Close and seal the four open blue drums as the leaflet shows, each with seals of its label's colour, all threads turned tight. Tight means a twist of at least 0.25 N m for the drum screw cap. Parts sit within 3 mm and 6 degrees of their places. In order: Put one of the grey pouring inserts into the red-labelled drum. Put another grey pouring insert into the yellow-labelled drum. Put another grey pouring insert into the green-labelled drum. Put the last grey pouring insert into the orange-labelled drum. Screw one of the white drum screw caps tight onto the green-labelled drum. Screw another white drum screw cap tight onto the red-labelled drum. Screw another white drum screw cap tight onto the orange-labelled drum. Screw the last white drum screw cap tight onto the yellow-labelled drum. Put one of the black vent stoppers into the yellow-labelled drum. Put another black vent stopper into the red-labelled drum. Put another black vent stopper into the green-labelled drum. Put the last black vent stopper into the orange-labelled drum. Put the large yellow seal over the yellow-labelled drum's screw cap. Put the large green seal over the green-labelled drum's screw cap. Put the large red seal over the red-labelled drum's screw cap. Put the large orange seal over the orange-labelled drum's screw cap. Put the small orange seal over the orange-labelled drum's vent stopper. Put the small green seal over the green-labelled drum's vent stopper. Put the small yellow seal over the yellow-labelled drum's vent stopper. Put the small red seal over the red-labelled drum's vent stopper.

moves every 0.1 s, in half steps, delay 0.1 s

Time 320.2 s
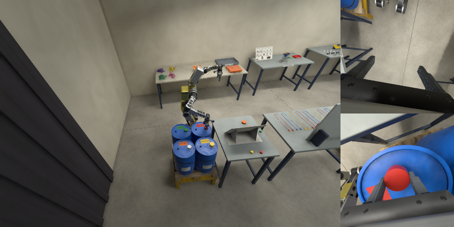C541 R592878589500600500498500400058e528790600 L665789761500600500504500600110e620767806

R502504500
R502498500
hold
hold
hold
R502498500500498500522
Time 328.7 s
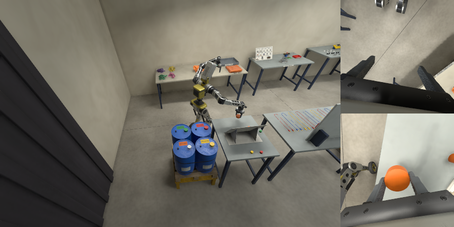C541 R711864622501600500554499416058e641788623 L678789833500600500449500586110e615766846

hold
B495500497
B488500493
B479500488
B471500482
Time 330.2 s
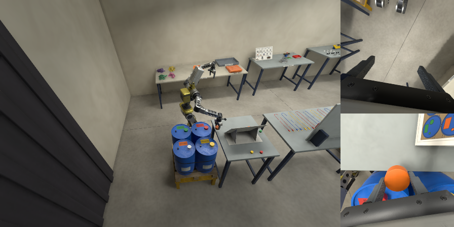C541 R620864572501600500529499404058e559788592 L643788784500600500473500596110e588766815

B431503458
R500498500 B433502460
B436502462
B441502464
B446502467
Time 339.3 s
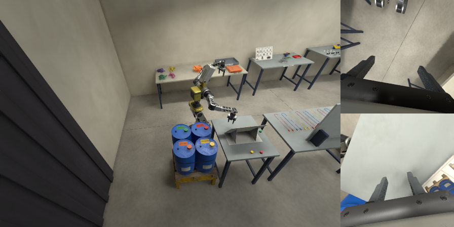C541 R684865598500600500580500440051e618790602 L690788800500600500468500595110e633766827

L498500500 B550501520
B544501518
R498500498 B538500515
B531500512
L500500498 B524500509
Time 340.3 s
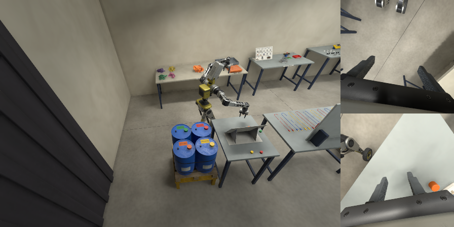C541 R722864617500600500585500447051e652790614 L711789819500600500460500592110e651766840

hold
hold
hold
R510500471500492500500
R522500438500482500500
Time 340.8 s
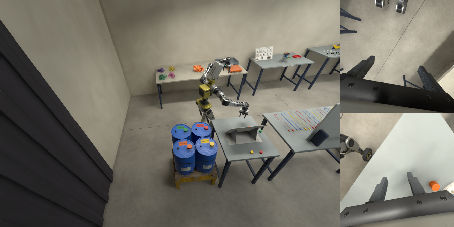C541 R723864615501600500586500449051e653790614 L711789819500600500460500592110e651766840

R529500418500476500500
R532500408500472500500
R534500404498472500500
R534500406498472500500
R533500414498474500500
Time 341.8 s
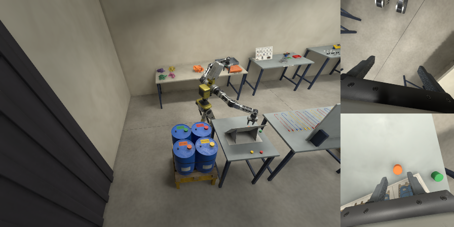C541 R735864581500600500598500482051e672798615 L711789819500600500460500592110e651766840

R502500500
hold
R502506500500498498500
R502520500500494498500
R502530500500490500500
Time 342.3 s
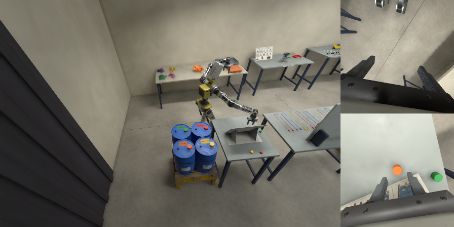C541 R735865581501600500599499483051e673798615 L711789819500600500460500592110e651766840

R502536500500488500500
R500540498500490500500
R498546498
R500544500
R500532500
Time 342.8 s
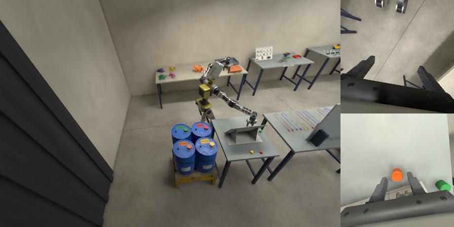C541 R735877581500600500600500490051e676800616 L711789819500600500460500592110e651766840

R500516500
R500506500
hold
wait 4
R498500500
hold
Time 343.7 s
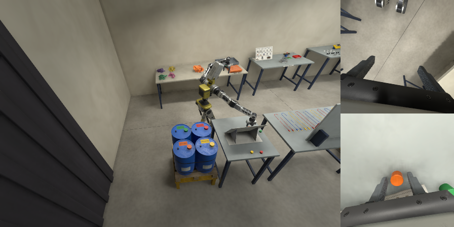C541 R735879581500600500600500490051e677800616 L711789819500600500460500592110e651766840

hold
hold
R500500500500500500465
hold
hold
hold
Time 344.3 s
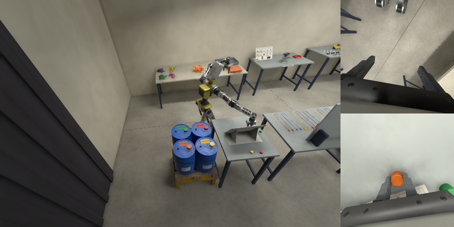C541 R735879581500600500600500490029e677800616 L711789819500600500460500592110e651766840

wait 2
R500464500e484498495
R496430504e467488492
R480426527e445478487
R459442553
R445466574
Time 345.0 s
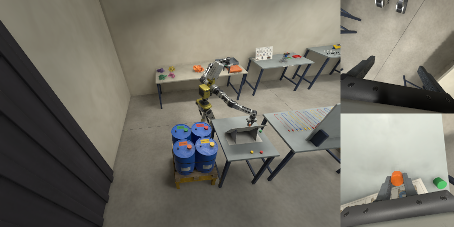C541 R733869583501600500600499490029e670798615 L711789819500600500460500592110e651766840

R437488586
R439500586e426478501
R449502573e440484504
R469502544
R487502517
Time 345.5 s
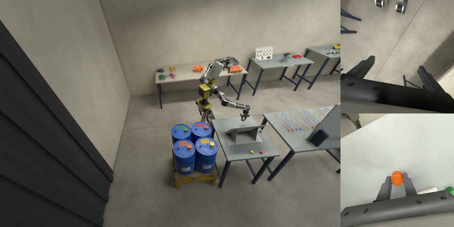C541 R719864603501600499600499490029e649790614 L711788819500600500460500592110e651766840

hold
hold
hold
hold
B498500499
B494500498
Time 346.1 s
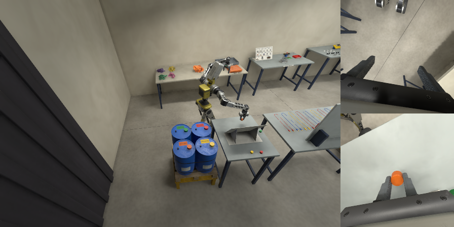C541 R717864606500600500600500490029e648789614 L711789819500600500460500592110e651766840

R500500500 B487500495
B480500492
B473500490
B466500488
B460501485
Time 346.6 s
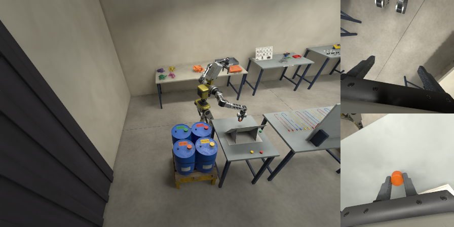C541 R705864599500600500599500488029e633789609 L705789813500600500463500593110e643766834

B455501482
B450501480
B445501479
R498500498 B440501478
B437501476
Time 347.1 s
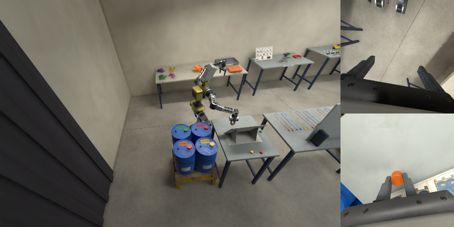C541 R670864584500600500598500481029e598789598 L685789797500600500469500595110e624766822

B434502474
L500500498 B431502473
L500500500 B429502473
B428502472
B427502472
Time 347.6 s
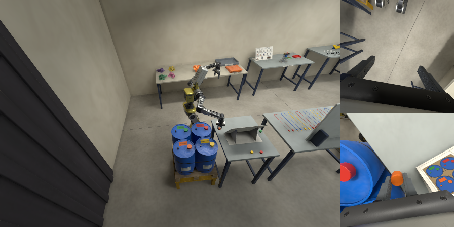C541 R620864567500600500596500471029e549789588 L657788777500600500479500598110e598766808

B427502472
B427502472
B429502473
B431501474
B434501474
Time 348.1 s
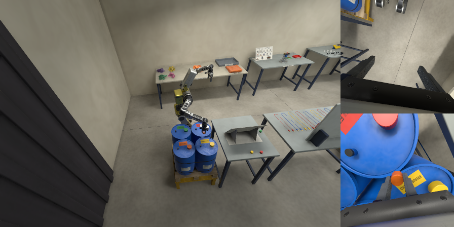C541 R566864554501600500592499461029e498789583 L624788759500600500489500599110e570766796

B437501475
B440502477
B444501479
B450501481
B456501483
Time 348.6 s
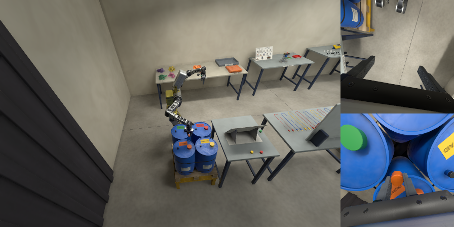C541 R520864548501600500588499453029e457789582 L596788747500600500498500600110e546766789

R504500502 B461501485
B467500487
B473500490
B480500492
L502502502 B486500495
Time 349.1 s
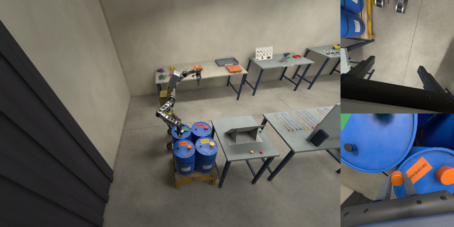C541 R494864546501600500586499449029e435789583 L580788741500600500503500600110e533766786

hold
hold
hold
hold
hold
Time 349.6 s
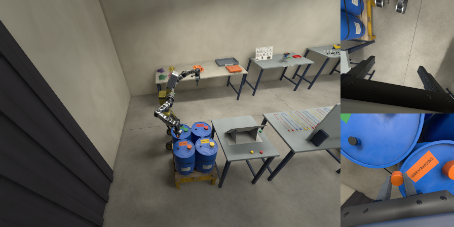C541 R492864546500600500586500449029e433789584 L578789741500600500503500600110e532766786

hold
hold
R498500474
R497500446
R497500424
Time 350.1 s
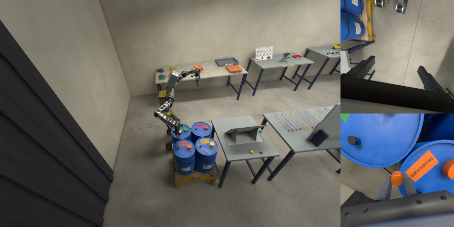C541 R491864542500600500586500449029e435790582 L578789741500600500503500600110e532766786

R496500410
R496500404
R494504406
R495512416
R496520432
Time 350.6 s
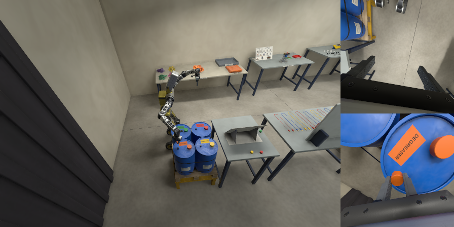C541 R490865518501600501586500449029e450796575 L578789741500600500503500600110e532766786

R499526458
R501532482
R500532496
R500530498
R500530500
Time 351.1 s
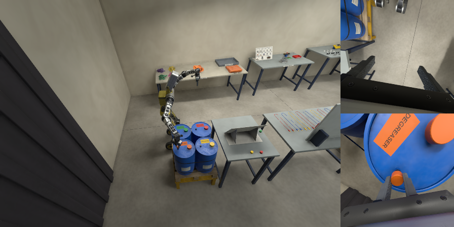C541 R489872511500600500586500449029e458800573 L578789741500600500503500600110e532766786

R500530500
R498528500
R498522500
R498512500
hold
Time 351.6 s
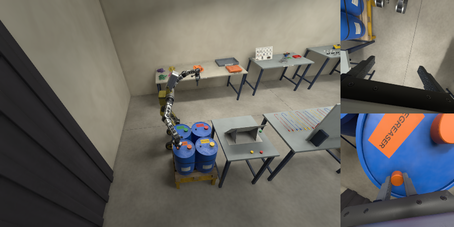C541 R490878511501600499586499448029e460801573 L578789741500600500503500600110e532766786

hold
R498502500
R498498500
hold
hold
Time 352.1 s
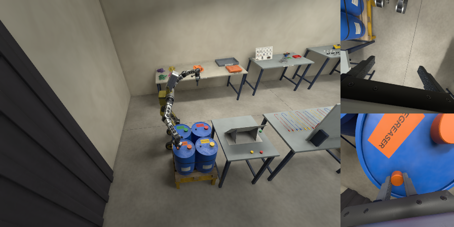C541 R490878511500600500586499449029e459801573 L578789741500600500503500600110e532766786

hold
R496498500500500500521
hold
hold
R502498502
R504480502
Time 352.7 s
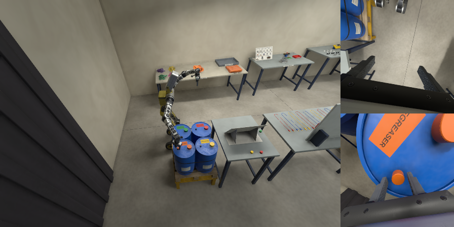C541 R489878511500600499586499449050e459801573 L578789741500600500503500600110e532766786

R504448502500502500500
R509434521500508500500e462484506
R519442553500518502500e443478516
R531462582498526502500e439474518
R536484598498530502500e449476517
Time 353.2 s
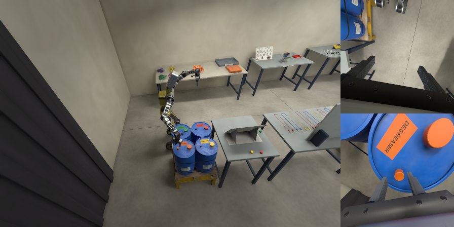C541 R492865518500600499581500441050e448796576 L578789741500600500503500600110e532766786

R539498604498530502500
R541502606500528502500
R539502606500528502500
R539502606500530500500
R536502600500528500500e502500500
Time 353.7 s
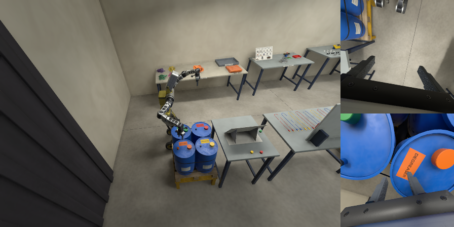C541 R503864546497600497562499422050e442791579 L578789741500600500503500600110e532766786

R534502592500526502500e504502498
R524502569500518502500e510504495
R512500531
R503500508502502500500
hold
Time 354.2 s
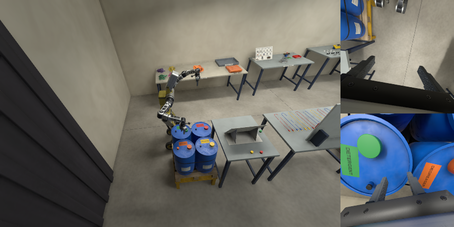C541 R509864563495600496549499413050e443791578 L578789741500600500503500600110e532766786

hold
hold
hold
R502502498
hold
R502500500
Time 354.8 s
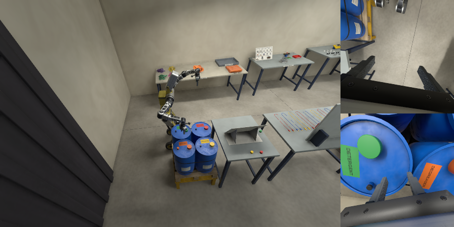C541 R509864563496600497549500413050e443791578 L578789741500600500503500600110e532766786

hold
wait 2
B503500501
B508500502
B514500503
B520500504
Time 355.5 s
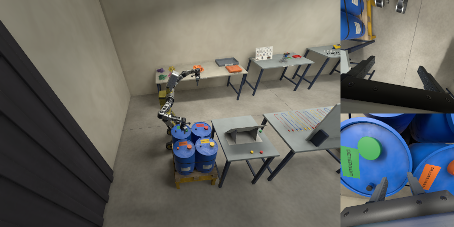C541 R512864563496600497549500413050e447791578 L579788741500600500503500600110e534766786

B525500505
B531500506
B536500507
B541500508
B545501509
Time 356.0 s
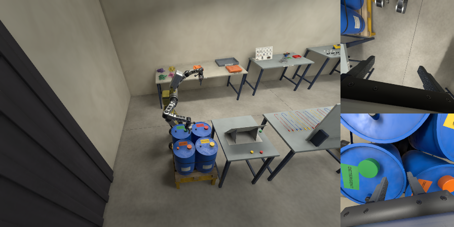C541 R531864563496600497551500414050e467791577 L595789743500600500501500600110e550766787

B550501510
B554501511
B558500511
B561500512
B564501513
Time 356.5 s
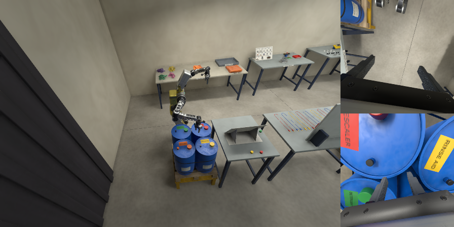C541 R561864566496600497554500416050e494791577 L619789748500600500497500600110e570766790

B567501514
B570501514
B571501514
B573501515
B574501515
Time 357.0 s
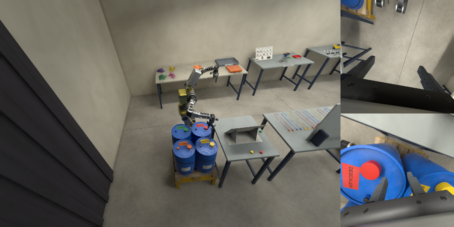C541 R609864572496600497559500419050e547791580 L656789757500600500492500600110e609766797

B575501515
B575501515
B574501515
B573501515
B572501515
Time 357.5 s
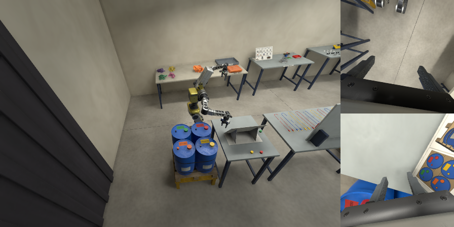C541 R652864579496600497563500422050e585791583 L690789766500600500486500599110e637766803

B571501514
B569501514
B567501513
B564501513
B560500512
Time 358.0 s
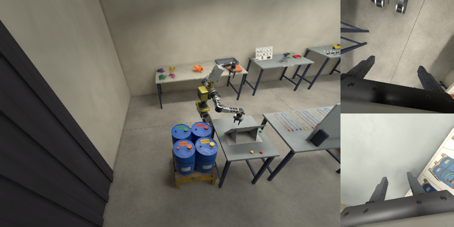C541 R700864590496600496567500426050e637791591 L727789780500600500481500598110e675766814

B556500511
B553500511
B549501510
B544501509
B539500508
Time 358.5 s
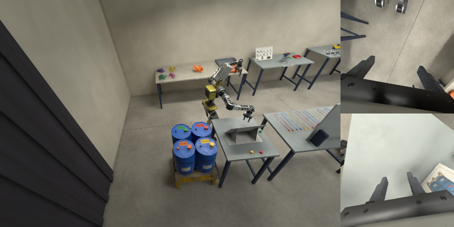C541 R734864600496600496570500429050e668791598 L753789790500600500477500597110e698766822

B534500507
B529500506
B523500504
B518500503
B512500502
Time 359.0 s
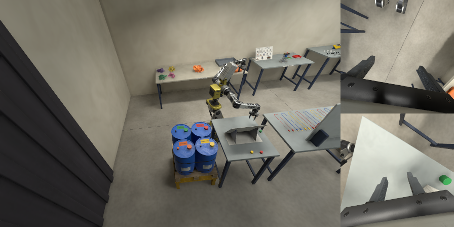C541 R752864606496600496572500430050e685791602 L767789796500600500475500597110e710766826

B506500502
hold
hold
hold
hold
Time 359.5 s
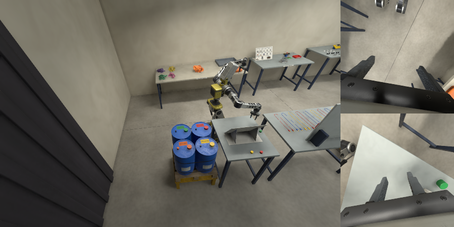C541 R755864607497600496572500431050e687791602 L768789797500600500474500597110e711766827

R506500472500506500500
R512500441500512502500
R517500421500518502500
R520500411498520502500
R520500407498520502500
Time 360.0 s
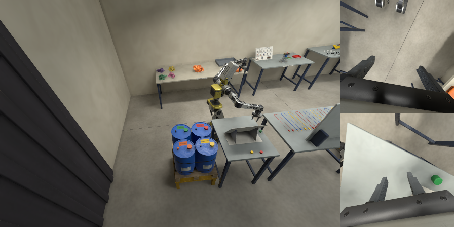C541 R757864594495600497564501424050e691793602 L769789797500600500474500597110e711766827

R520500407498520502500
R520500407498520500500
R520500407496520500500
R519500413496520502500
R515500427498516502500
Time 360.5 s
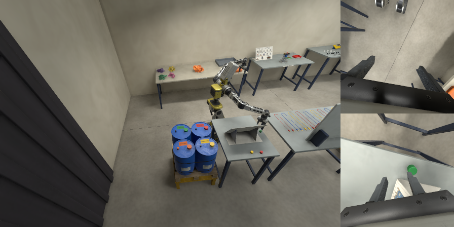C541 R763864569493600497549501413050e705798602 L768789797500600500474500597110e711766827

R509500457498508500500
hold
hold
hold
hold
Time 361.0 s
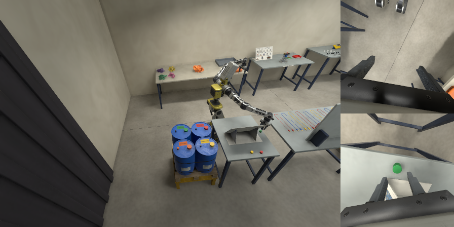C541 R764864561492600496544500410050e709800603 L768789797500600500474500597110e711766827

hold
hold
R498500500
hold
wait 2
R502514500
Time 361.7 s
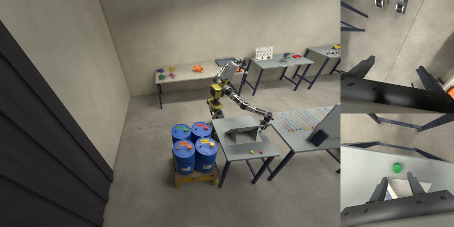C541 R764864561492600496544500410050e709800603 L769789797500600500474500597110e711766827

R502526500
R502534500
R500538500
R500544500
R500548500
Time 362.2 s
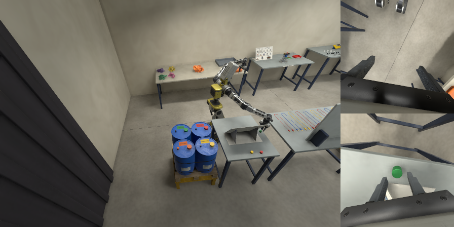C541 R764874561492600496544500410050e711802604 L768789797500600500474500597110e711766827

R500538500
R500524500
R500510500
hold
hold
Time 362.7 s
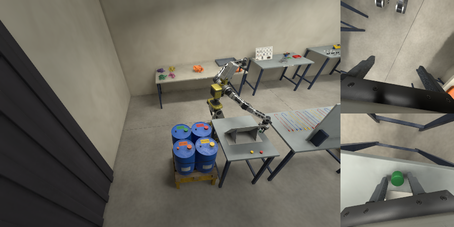C541 R764880561492600496544500410050e713803604 L769789797500600500474500597110e711766827

R500500500500502500466
hold
hold
hold
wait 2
R500468500
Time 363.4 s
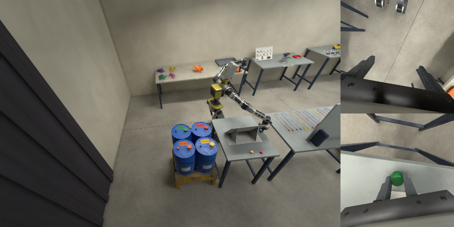C541 R764880561492600496543500410029e713804604 L769789797500600500474500597110e711766827

R500438504
R500428526
R499438552e453478491
R497462576e451484491
R496488592
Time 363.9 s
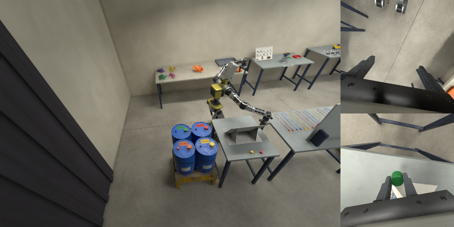C541 R764865569493600496544499410029e706799602 L769789797500600500474500597110e711766827

R496500600
R496502602
R497502604
R494502603
R496500592
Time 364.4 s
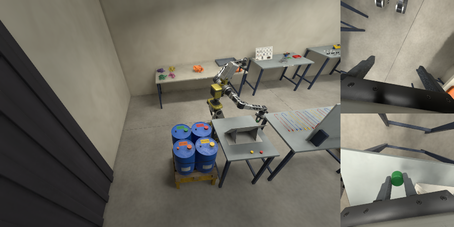C541 R763864598493600496544499410029e697795602 L768789797500600500474500597110e711766827

R497500578
R499502548
hold
hold
hold
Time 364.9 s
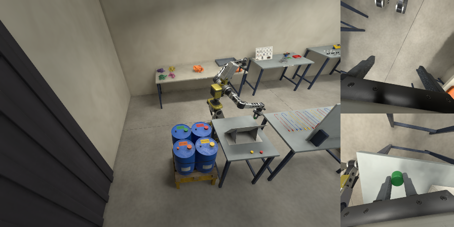C541 R763864609492600496543500410029e697794602 L769789797500600500474500597110e711766827

hold
B496500499
B491500497
B484500496
B477500494
B470500492
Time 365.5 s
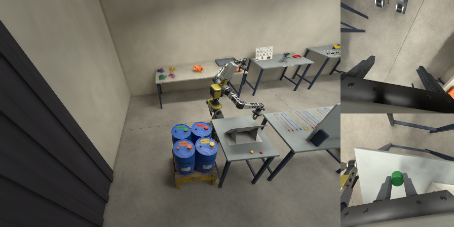C541 R757865607492600496543500410029e690794600 L765789795500600500475500597110e706766825

B465500490
B459501489
B454501487
B449501486
B444500485
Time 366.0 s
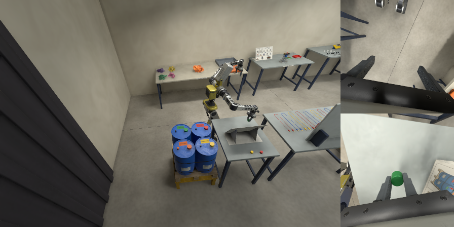C541 R735865599492600497539500408029e669794595 L749789787500600500479500598110e693766819

B440501484
B436501482
B433501481
B430501481
B429501481
